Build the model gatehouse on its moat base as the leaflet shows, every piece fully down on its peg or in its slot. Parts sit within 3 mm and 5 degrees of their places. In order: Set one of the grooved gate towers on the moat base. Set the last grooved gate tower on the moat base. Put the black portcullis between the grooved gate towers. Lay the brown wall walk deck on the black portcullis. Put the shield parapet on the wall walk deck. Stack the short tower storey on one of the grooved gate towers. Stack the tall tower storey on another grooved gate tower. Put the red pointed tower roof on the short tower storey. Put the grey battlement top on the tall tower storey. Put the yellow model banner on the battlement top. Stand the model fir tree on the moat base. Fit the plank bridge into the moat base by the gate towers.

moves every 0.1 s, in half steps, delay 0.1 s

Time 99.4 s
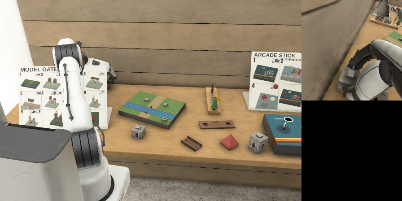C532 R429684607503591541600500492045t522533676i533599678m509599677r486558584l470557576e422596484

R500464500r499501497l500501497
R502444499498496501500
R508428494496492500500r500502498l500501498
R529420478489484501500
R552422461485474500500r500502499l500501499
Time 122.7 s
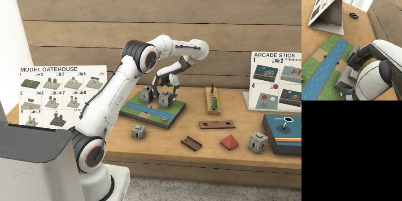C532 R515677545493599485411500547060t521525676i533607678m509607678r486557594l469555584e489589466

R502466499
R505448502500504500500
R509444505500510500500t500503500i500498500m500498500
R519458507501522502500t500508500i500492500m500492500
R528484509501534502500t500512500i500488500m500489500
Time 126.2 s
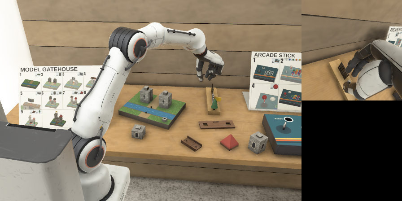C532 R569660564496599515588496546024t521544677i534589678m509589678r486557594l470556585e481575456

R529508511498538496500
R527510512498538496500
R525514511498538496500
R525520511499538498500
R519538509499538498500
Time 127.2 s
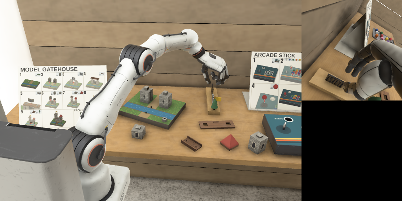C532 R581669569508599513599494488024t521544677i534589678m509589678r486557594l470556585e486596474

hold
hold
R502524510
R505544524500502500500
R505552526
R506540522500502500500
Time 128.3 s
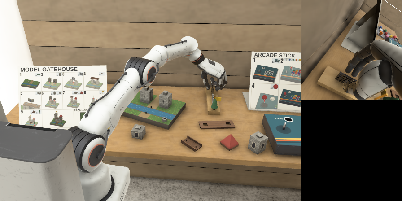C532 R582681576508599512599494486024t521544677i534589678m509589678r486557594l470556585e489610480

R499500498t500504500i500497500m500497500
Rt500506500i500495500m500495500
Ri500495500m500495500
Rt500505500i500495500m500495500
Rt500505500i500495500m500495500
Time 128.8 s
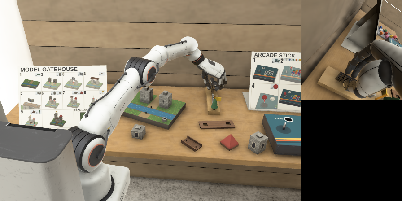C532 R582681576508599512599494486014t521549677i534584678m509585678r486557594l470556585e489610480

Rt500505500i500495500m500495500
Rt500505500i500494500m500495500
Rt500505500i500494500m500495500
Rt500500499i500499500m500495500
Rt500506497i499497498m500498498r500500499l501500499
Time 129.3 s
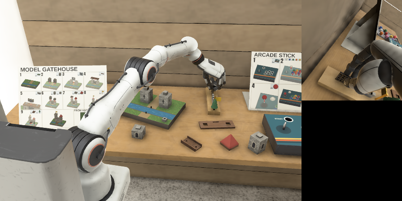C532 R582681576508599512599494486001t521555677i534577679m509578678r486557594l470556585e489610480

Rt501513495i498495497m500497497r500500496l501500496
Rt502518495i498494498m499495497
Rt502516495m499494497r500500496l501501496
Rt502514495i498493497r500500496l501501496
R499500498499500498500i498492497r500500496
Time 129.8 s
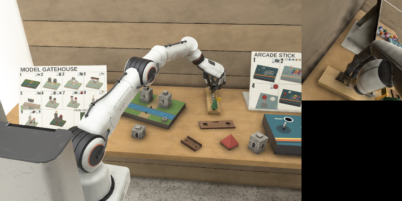C532 R582681576508599512599494486000t521557676i533577678m509577678r486557589l470556580e489610480

R497498499r500501496l500501497
R497494499r500501496l500501497
R499490498
R499486498r499501496l500501497
R499482498
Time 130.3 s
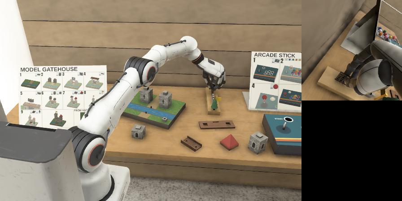C532 R582680576509599512599493486000t521557676i533577678m509577677r486558583l470558575e488609480

R500478500
R499478498i499493497r500502499l500501499
R499486498
hold
Rr499502499
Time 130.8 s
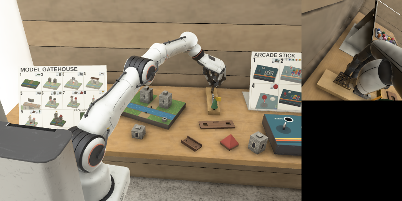C532 R582675576509599512599493486000t521557676i534577678m509577677r486560580l469559572e488609480

hold
R499498498
R499484498500498500500
R497468497500496500500
R489450496500490500500
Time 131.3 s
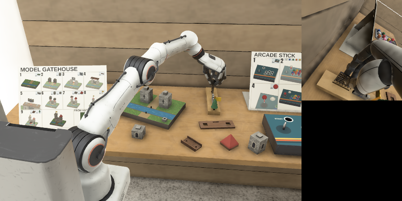C532 R582672576509599512599493488000t521557676i534577678m509577677r485561579l469560572e488609480

R479444492500482500500
R463450486500476500500
R448468482500474500500
R437478478500474500500
R424480473500468500500
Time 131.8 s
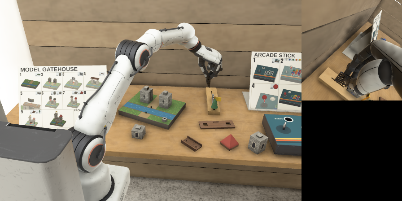C532 R573661573507599513599492507000t521557676i534577678m509577677r485561579l469560572e483590471

R412480470501464502500
R408480467501464502500
R409482469499464503500
R409482469500462504500
R410482471500462504500
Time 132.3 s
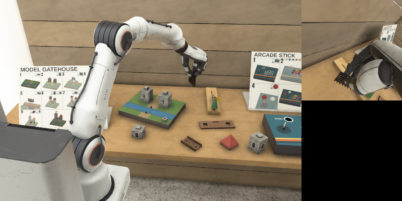C532 R549655565502599515592492539000t521557676i534577678m509577677r485561579l469560572e470568454

R409482469499464503500
R410484471499464503500
R410484471500462504500
R410482471500462504500t501514496
R412482472498462505500
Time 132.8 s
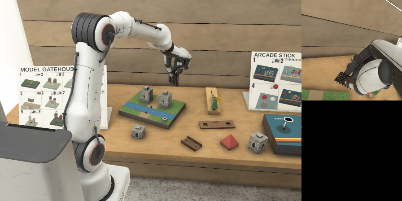C532 R521650556496599515570492571000t521557676i534577678m509577677r485561579l469560572e457557434

R413490474498462505500
R424504478500464504500
R440518484499470503500
R470534492499482503500
R490538498500492504500
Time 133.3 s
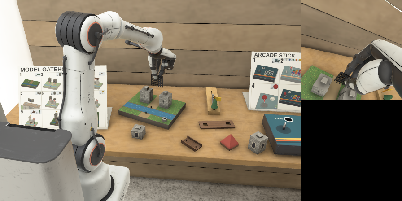C532 R504650551493599513549492587000t521557676i534577678m509577678r485561579l469560572e452554426

R503526501
R501508502
hold
hold
R499508498500502500500
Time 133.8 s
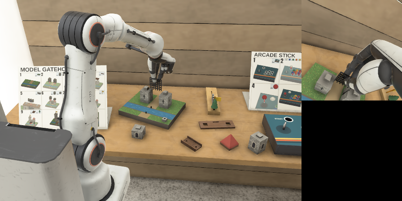C532 R504655551490599513547493588000t521557676i534577678m509577678r485561579l469560572e453555427

R499516498502502499500
R497516499
R500512500
R500508500
R499510498
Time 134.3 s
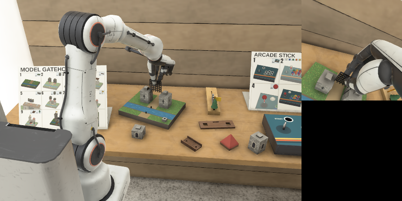C532 R504657551491599513548493587000t521557676i534577678m509577678r485561579l469560572e453555428

hold
R500504500
hold
hold
R501514497
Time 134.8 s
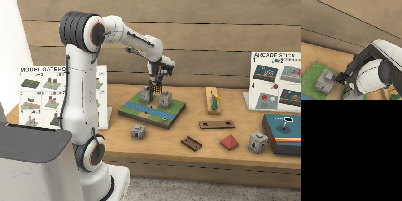C532 R503658551491599513548493587000t521557676i534577678m509577677r485561579l469560572e454555428

R502526499
R500534500
R499532498
R499532498
R500532500
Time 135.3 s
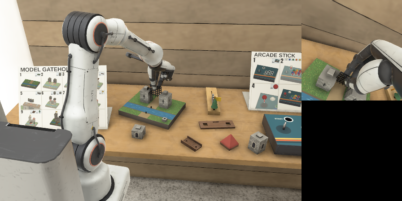C532 R504665551491599513548493587000t521557676i534577678m509577678r485561579l469560572e455556430

R500532500
R499532498
R499530498
R499530498
R499520498
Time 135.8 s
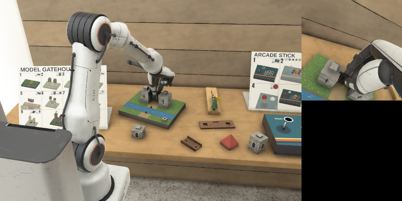C532 R504673551491599513548493587000t521557676i534577678m509577678r485561579l469560572e457557434

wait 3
Rt501507498i499496499m500497499
Rt501500500i500499500m500499500
Rt500499500i500501500m500501500
Rt500499500i500502500m500502500
Rt500498500i500502500m500502500
Rt500497500i500503500m500503500
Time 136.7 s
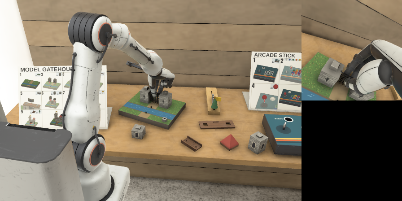C532 R504675551491599513548493587003t521555677i534579678m509579678r485561579l469560572e457557435

Rt500493500i500506500m500506500r500498505l501497503
Rm500505500l500498504
Rr500498509l501498508
Rr500498507l501500505
Rr500501505l501500502
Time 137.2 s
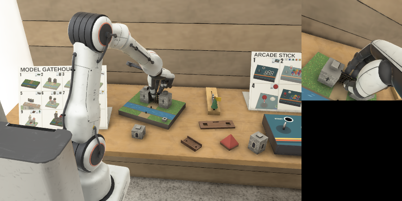C532 R503675551491599513548493587016t521548677i534585678m509585678r486559586l469557577e457557435

Rr500500503l500500502
Rr500500503
Rl500500502
Rr500499502l501500502
R502494499
R502482499l501499501
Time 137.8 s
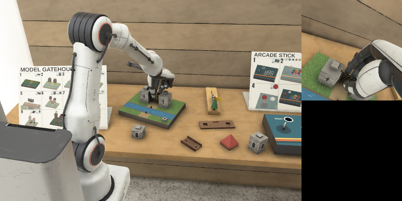C532 R503675551491599513548493587017t521548677i534585678m509585678r486557594l469557583e457557435

R501468497l501499501
R500456496
R502440495
R504426494
R504438494
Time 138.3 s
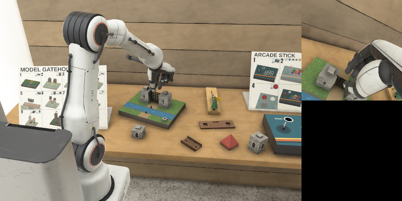C532 R504664550491599514548492587017t521547677i534585678m509585678r486557594l470556584e455555430

R501468497
hold
hold
hold
Rt500498500i500503501
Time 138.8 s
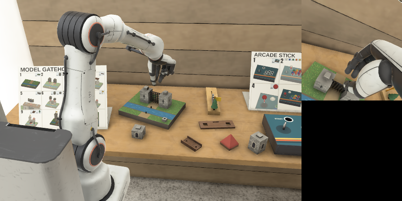C532 R504656550491599513548493587017t521547677i534585678m509585678r486557594l470556584e453554426

Rt500485503i499519504m499490492
Rt500463504i499540504m498475465
Rt500453501i490547499m500477443
Rt500455495i491540494m501493447
Ri491522494m502500471
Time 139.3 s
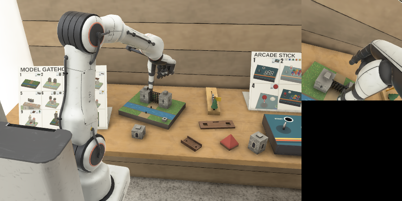C532 R504656550491599513548493587072t521503680i528634681m507559627r486557594l470556584e453554426

Rm501500490
Rm500500495
hold
R508504494500510500500t500510502i499494502
R522506486501524502500t500515502i499489502
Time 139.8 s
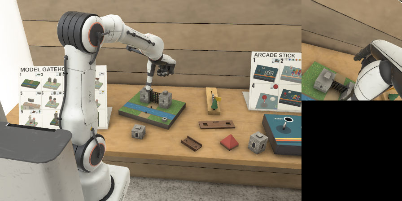C532 R504656550491599513549493587099t521485675i522648676m509561606r486557594l470556584e453554426

R530506480502534505500t500514500i500489501
R533506476502536505500t500509500i500490500
R535506475502536505500t500510500i500490500
R535506475503536503500t500512500i500488500
R535506475503538503500t500510500i500489500
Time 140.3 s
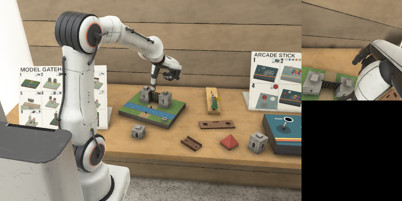C532 R513657544491598519573494568067t521506677i521629678m509561606r486557594l470556584e452554424

R533506476503538503500t500509500i500489500
R533506476503536503500t500509498i500489497
R533506476503536501500t500509494i500489490
R533506476503538501500t500509488i500491488
R533508476505538502500t501508485i500496491
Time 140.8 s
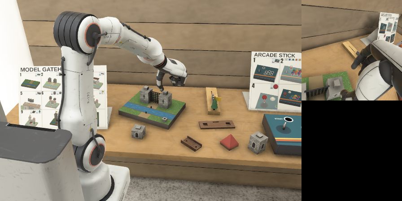C532 R523658538495597526593495535038t521525670i521607668m509561606r486557594l470556584e452554424

R533508476505536502500t500503492i501497493
R533508476504536500500t502511490i503489491
R533506476504538500500t501504494i501495493
R531508477504538500500t500498499i500503500
R531508477504538500500t499494503i499506503
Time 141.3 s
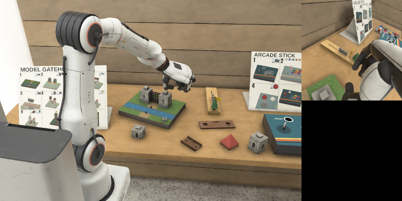C532 R532660532503595531600496502027t523533656i523600658m509561606r486557594l470556584e453554426

R531508477504538498500
R531506477504538498500
R531508477504536500500
R531508477506536499500
R531508477505538498500
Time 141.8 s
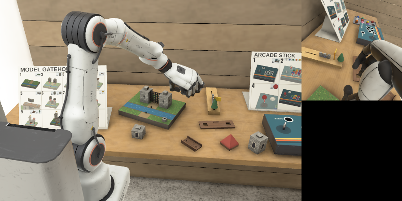C532 R541661526514593533595497468032t523530659i523603660m509561606r486557594l470556584e455556431

R530508480505538498500
R530508480504536498500
R530508480503536497500
R531508477505538496500
R530508480505538496500
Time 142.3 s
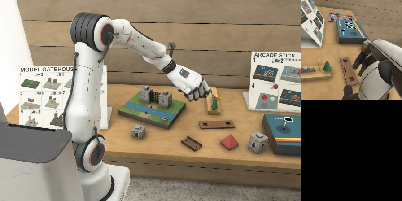C532 R550662520528591531578497437032t523530659i523603660m509561606r486557594l470556584e459558438

R530508480505536496500
R530510480505536496500
R530512480505536496500
R529516482503536497500
R527520483503536497500
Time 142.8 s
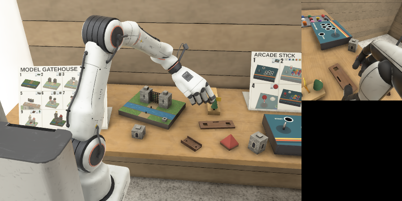C532 R558664515539589524555498416032t523530659i523603660m509561606r486557594l470556584e464562444

R526526484504536494500
R525534487504536494500
R521546488502536495500
R518560492502536495500
R511578495501534493500
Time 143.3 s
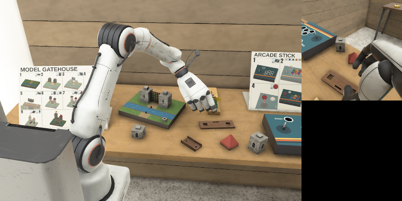C532 R565673511549586511523499403032t523530659i523603660m509561606r486557594l470556584e472571456

R504596500502532495500
R499582503502524495500
R500540500501512497500
R497508499
hold
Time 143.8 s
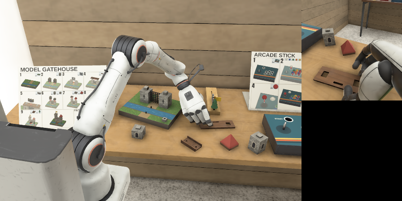C532 R567690510554584500501499400032t523530659i523603660m509561606r486557594l470556584e480585468

R499500498
R513506499
R535514499
R544522500
R539524500
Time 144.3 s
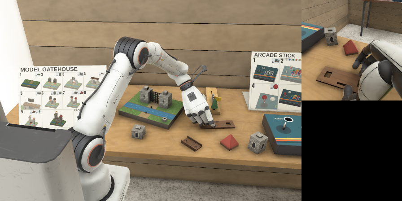C532 R571692510554584500502499400032t523530659i523603660m509561606r486557594l470556584e482587469

R524524500
R511524499
R502518499
R499510498
hold
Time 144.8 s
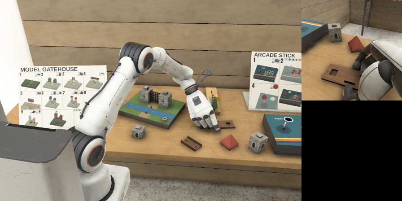C532 R576697510554584501502500400032t523530659i523603660m509561606r486557594l470556584e486592471

hold
Rt501505496i501495496
hold
Rt500499499
Rt499500501i500501501m500500499r500500499
Rt499503501i500499501m500500496r500501496l500500498
Rt500503500m500499495r500500496l500500496
